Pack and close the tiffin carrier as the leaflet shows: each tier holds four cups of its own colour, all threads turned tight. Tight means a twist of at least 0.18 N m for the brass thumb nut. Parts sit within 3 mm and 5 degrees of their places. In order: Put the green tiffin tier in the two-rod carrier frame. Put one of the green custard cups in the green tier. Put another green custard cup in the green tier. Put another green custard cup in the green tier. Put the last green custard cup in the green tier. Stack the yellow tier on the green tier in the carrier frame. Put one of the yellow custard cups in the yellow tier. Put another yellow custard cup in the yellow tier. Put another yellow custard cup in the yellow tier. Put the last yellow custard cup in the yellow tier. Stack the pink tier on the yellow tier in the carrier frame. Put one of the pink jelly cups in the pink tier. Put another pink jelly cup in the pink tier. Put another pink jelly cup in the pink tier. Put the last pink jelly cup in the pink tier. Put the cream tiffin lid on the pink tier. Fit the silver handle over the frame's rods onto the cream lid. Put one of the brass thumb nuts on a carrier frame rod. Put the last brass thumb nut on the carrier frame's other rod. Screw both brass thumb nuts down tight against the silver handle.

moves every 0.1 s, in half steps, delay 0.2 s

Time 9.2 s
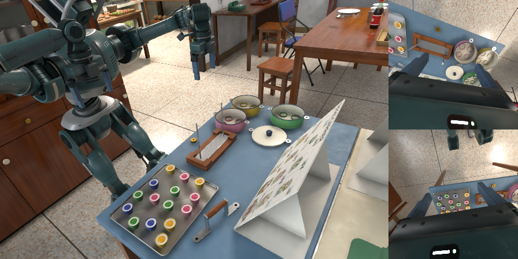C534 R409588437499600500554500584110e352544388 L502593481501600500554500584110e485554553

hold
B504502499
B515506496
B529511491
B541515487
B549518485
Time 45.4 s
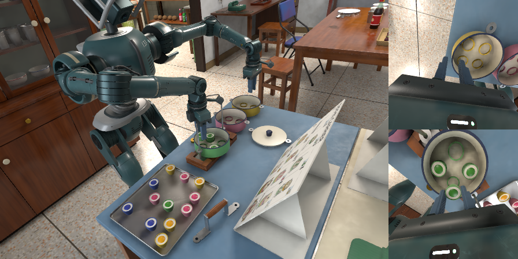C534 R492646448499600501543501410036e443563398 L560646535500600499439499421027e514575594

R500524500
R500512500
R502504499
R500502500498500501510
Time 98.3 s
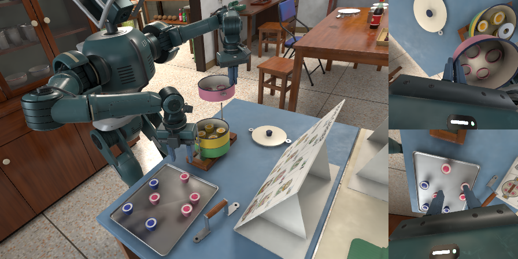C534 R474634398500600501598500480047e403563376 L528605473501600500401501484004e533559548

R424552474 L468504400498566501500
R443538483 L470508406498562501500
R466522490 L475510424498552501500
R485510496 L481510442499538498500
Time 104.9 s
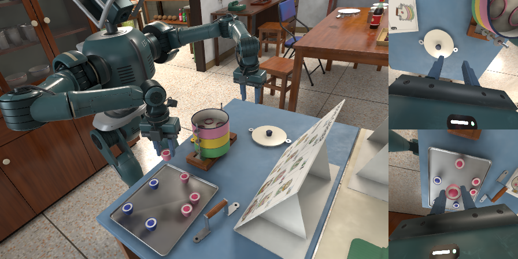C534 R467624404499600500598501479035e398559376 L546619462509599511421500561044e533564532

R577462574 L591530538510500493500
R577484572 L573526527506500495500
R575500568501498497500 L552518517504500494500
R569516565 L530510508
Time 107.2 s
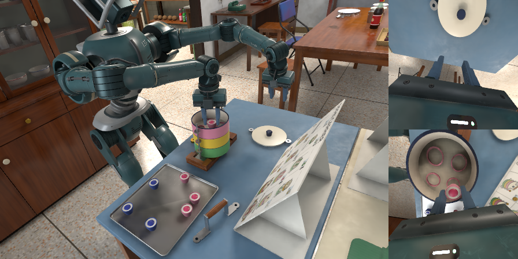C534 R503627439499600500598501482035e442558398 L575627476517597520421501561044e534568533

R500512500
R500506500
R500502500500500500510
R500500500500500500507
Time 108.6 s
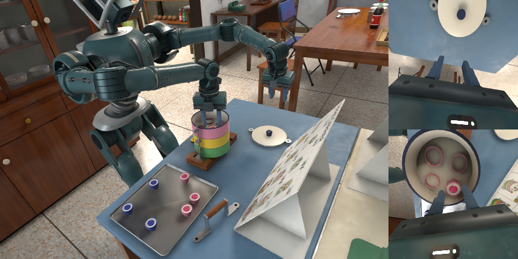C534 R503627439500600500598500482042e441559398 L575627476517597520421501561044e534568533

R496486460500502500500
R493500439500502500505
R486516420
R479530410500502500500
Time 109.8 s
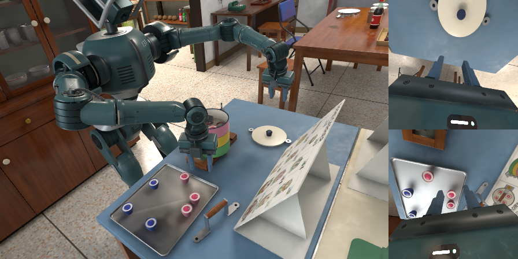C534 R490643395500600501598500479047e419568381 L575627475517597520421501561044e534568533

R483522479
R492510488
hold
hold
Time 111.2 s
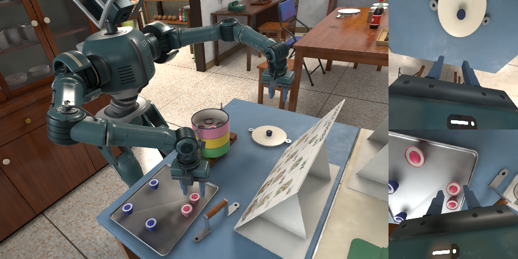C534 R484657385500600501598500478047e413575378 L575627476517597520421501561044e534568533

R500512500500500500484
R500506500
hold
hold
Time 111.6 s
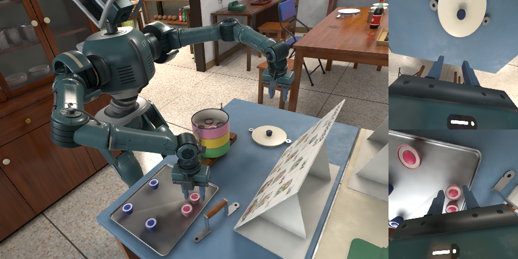C534 R484661385500600501598500478039e414577378 L575627476517597520421501561044e534568533

hold
R500500500500500500495
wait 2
R500494500
R500484500
R501464502
R501446506e495466498 Le500500500
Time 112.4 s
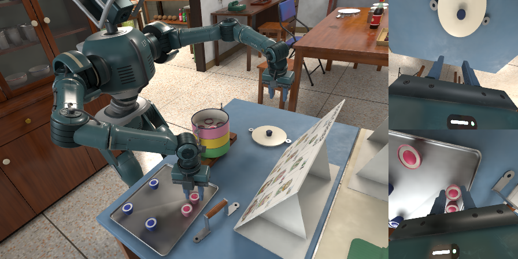C534 R484660385500600501598500478035e414577378 L575627476516597520421501561044e534568533

R505430520
R508418536
R513408560500498500500
R520404579
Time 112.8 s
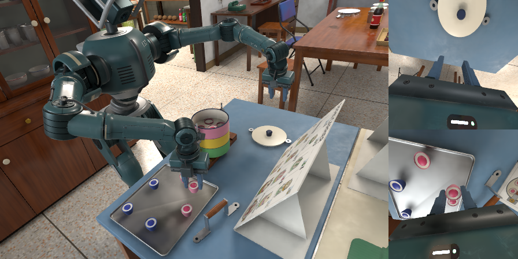C534 R484647388500600501598500478035e413571378 L575627476516597520421501561044e534568533

R523404591
R524408597
R524414602501498502500e545448534
R525424603
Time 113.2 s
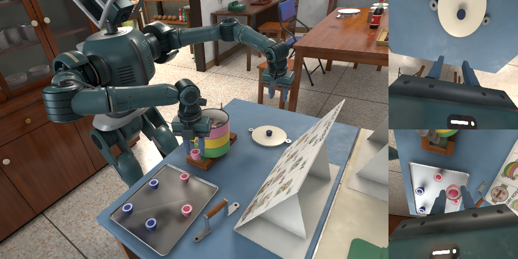C534 R489626406500600500598500479035e417561381 L575627476516597520421501561044e534568533

R525444603500498500500
R525468603
R525492603
R526510601502498499500
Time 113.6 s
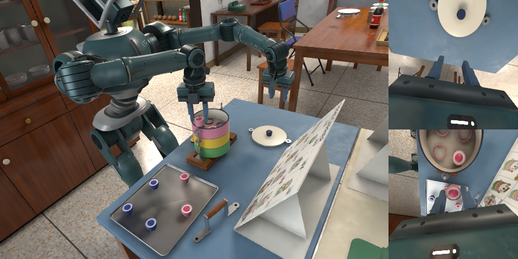C534 R494612429500600500598500480035e428551389 L575627476517597520421501561044e534568533

R525522594
R522528583e550504549
R516526566
R511520546
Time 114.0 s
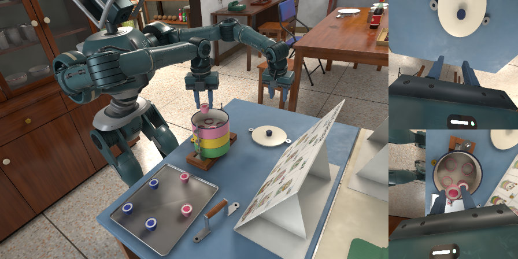C534 R499614450500600501598501481035e440551400 L575627476517597520421501561044e534568533

R506512526
R503504512
R502500504
R501500502
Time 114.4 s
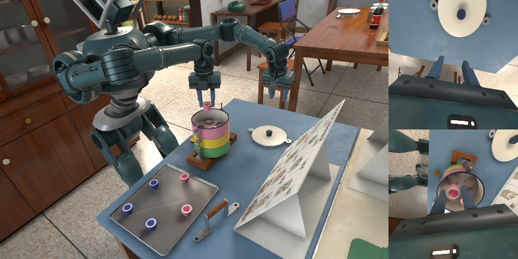C534 R501618459500600501598500481035e447552407 L575627476517597520421501561044e534568533

hold
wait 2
R500504500500498500500
R499508498
R499518498
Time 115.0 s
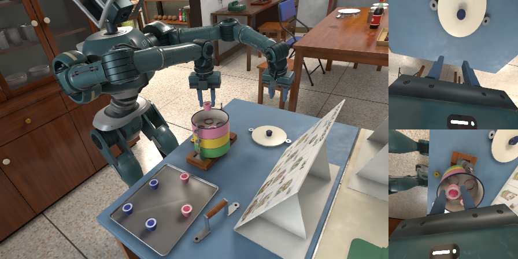C534 R501618460500600501598500481035e447552407 L575627476517597520421501561044e534568533

R500530500
R500542500
R500546500
R500540500
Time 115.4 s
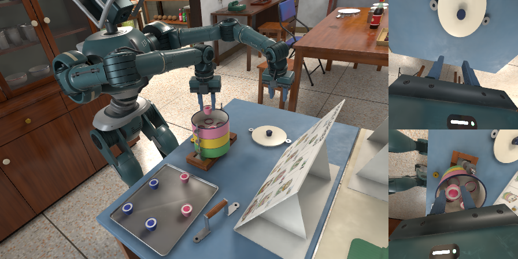C534 R501623459500600501598500482035e448554407 L575627476517597520421501561044e534568533

R500534500498500501500
R500522500
R500512500
hold
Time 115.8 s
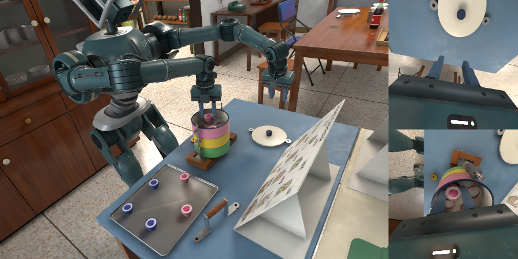C534 R501632459499600500598501482035e449558407 L575627476517597520421501561044e534568533

R500502500500500500510
R500500500500500500507
hold
hold
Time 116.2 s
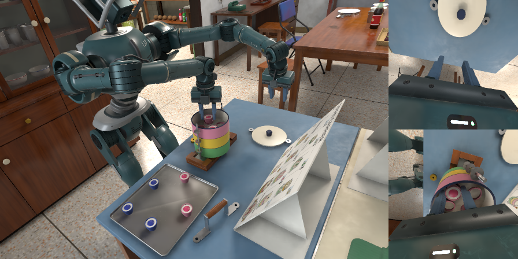C534 R501633460499600500598501482041e449559407 L575627476517597520421501561044e534568533

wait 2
R500492500
R500482500
R500464500
R499446498
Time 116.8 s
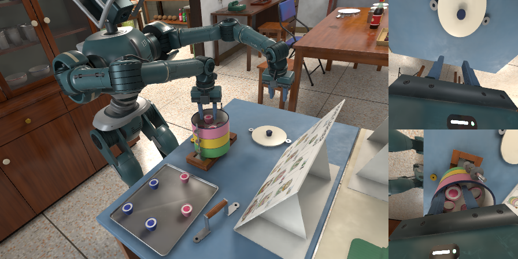C534 R501632459499600500598501482042e449559407 L575627476516597520421501561044e534568533

R497436493500504500500
R491438486500508500500
R483452468500516500500
R473466449501526502505e459474464
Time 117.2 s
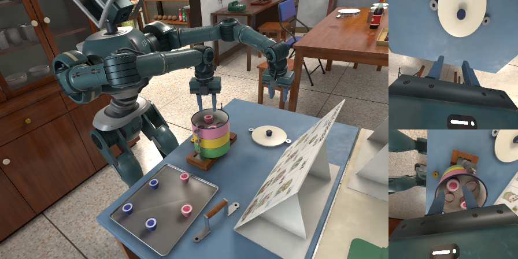C534 R501621459500600500598500481042e447554407 L575627476516597520421501561044e534568533

R463482431501536502500e447478454
R458494421500542500500
R452504414500544500500
R451514411500546500500
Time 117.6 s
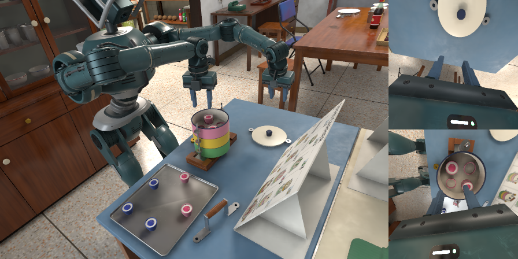C534 R495613448499600500593501463047e438548399 L575627476516597520421501561044e534568533

R452538410500546500500
R452562410501546502500
R455584415499544503500
R459596424498538501500e455538471
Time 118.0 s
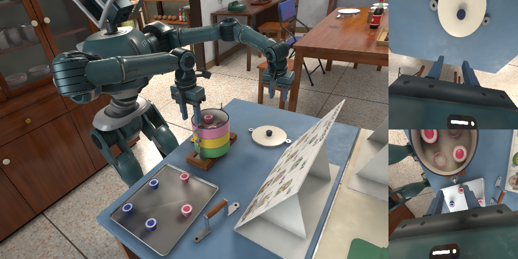C534 R485617429500600501574500433047e423549387 L575627476517597520421501561044e534568533

R468602442500530500500e470540479
R478598459500522500500
R489580477498512501500
R495560489
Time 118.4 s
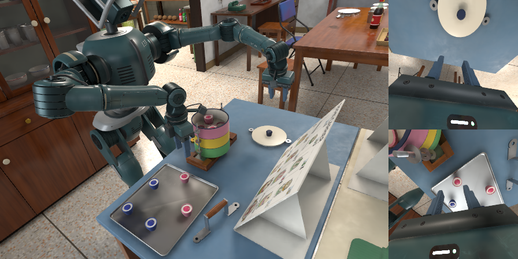C534 R476637412499600501552501415047e412558379 L575627476517597520421501561044e534568533

R498536496
R502516499
R502504499
R500502500500502500500
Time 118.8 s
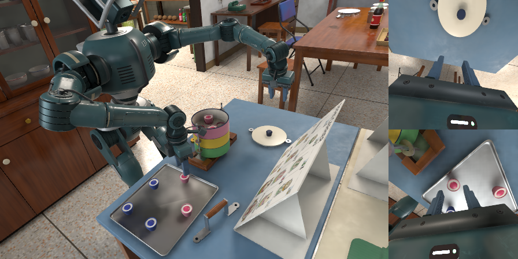C534 R474651409499600501547501412047e413565378 L575627476517597520421501561044e534568533

R498500501
hold
hold
hold
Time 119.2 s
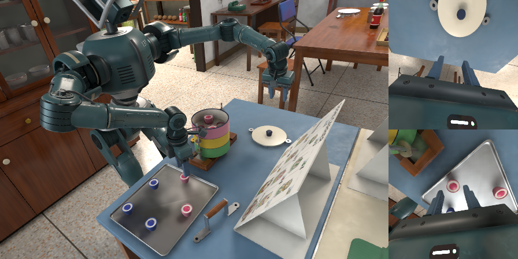C534 R474652409499600500546501411047e413566378 L575627476517597520421501561044e534568533

R500504500
R500508500
R498518501502500499500
R498528501
R500532500
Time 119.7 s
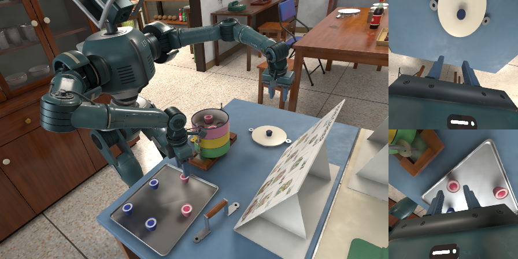C534 R474653409499600500546501411047e413566378 L575627476517597520421501561044e534568533

R500532500
R500522500
R500512500499500498484
hold
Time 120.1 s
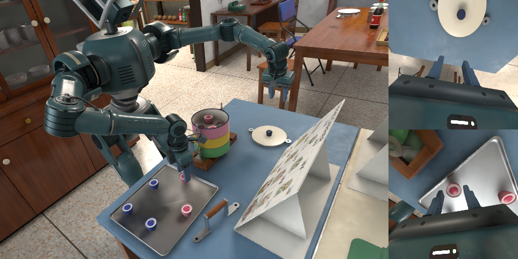C534 R474659409499600501546501411047e414570378 L575627476517597520421501561044e534568533

hold
hold
hold
R502500499500500500494
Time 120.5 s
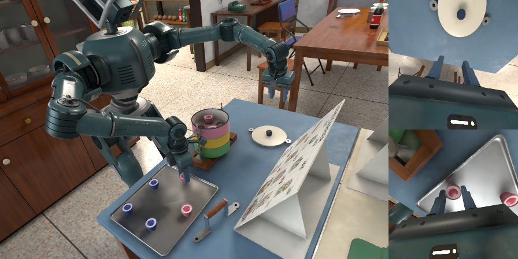C534 R474661409500600501546501411036e414571378 L575627476517597520421501561044e534568533

hold
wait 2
R498486501
R498468501
R500442500e488466499
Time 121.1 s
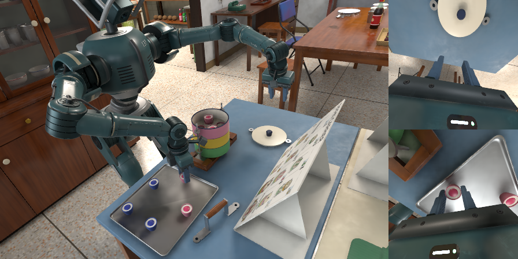C534 R474661409500600501546501411036e414571378 L575627476517597520421501561044e534568533

R501418502e487452502
R499398512
R498388528
R502386555501502502500
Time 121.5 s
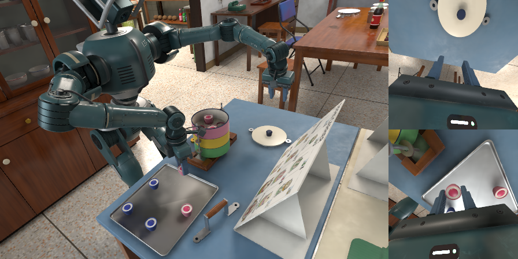C534 R474649409500600501546501411036e412564378 L575627476516597520421501561044e534568533

R508390581
R520408597500502500500e549442538
R535430601500502500500
R553460597501502502500
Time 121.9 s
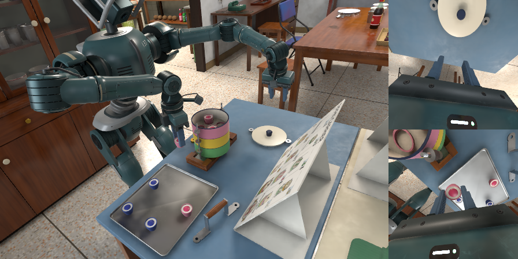C534 R475624420500600501546501411036e412552381 L575627475516597520421501561044e534568533

R563486585501504502500
R560508565
R548520544
R531520523501500497500
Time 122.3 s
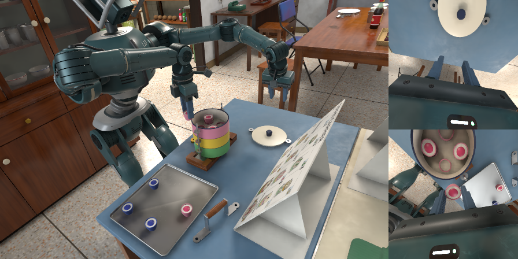C534 R485614441499600500544501410036e429545393 L575627476517597520421501561044e534568533

R517514507
R505506502 L500500500
hold
R500500500
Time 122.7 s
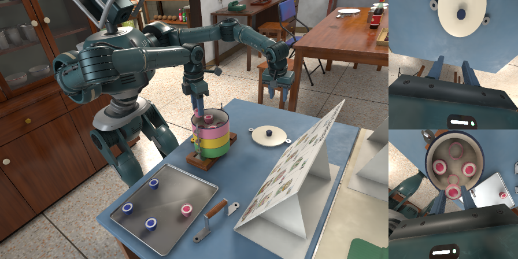C534 R492618448500600501543501410036e437547398 L575627476517597520421501561044e534568533

hold
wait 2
R500504500
R499508498500502500500
R499520498
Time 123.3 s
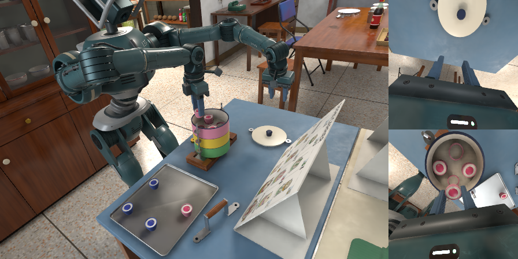C534 R492618448500600501543501410036e437547398 L575627476517597520421501561044e534568533

R499530498
R500540500
R500546500e511514504
R500542500
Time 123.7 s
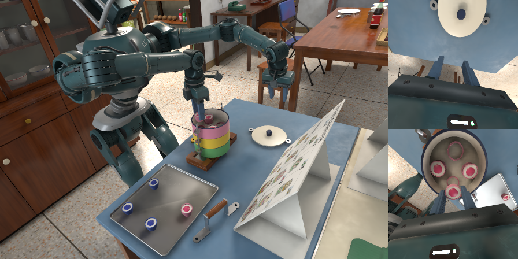C534 R492623448500600501543501410036e438549398 L575627476516597520421501561044e534568533

R500534500
R500522500
R500512500
hold
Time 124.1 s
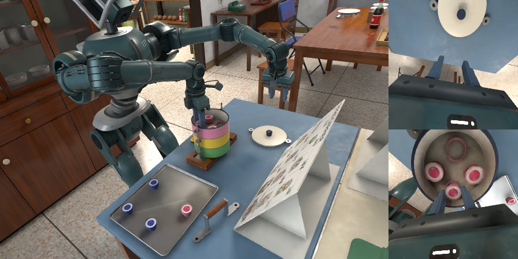C534 R492632448500600501543501410036e440552398 L575627476517597520421501561044e534568533

R500502500498500501510
R500500500498500501506
R500500500500500500500
hold
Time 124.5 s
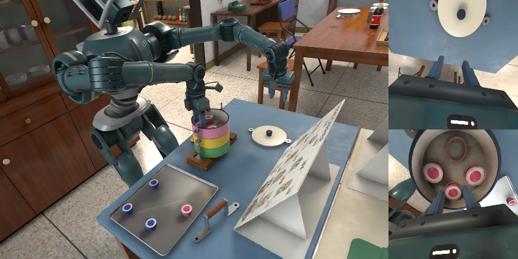C534 R492633448499600500543500410045e440553399 L575627476517597520421501561044e534568533

R500500500
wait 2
R500492500
R500480500
R500462500
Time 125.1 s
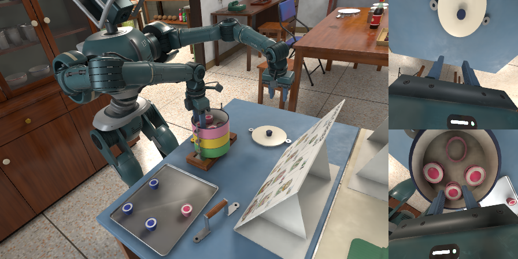C534 R492633448500600500543500410042e440553399 L575627476516597520421501561044e534568533

R499446498
R498438492
R495438480
R491452458
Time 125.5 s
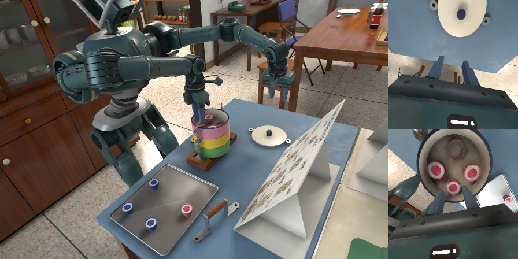C534 R492625448500600500543500410042e438550398 L575627476516597520421501561044e534568533

R486470438500498500505
R482492416
R479512401
R477536396
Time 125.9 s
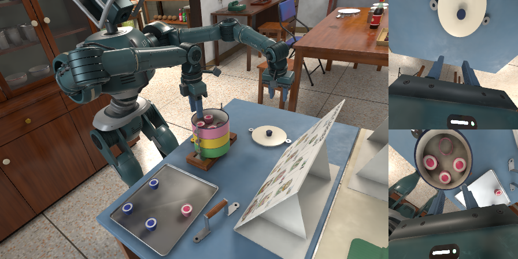C534 R490614439500600500543500410046e431546394 L575627476516597520421501561044e534568533

R477554391500498500500e448532461
R476568390e451534466
R477576391500498500500
R477582391
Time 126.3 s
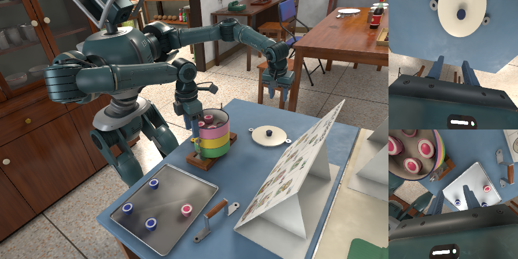C534 R486621416500600501544501410047e419551384 L575627476517597520421501561044e534568533

R477582391
R478576398498498501500
R480568408
R485554427
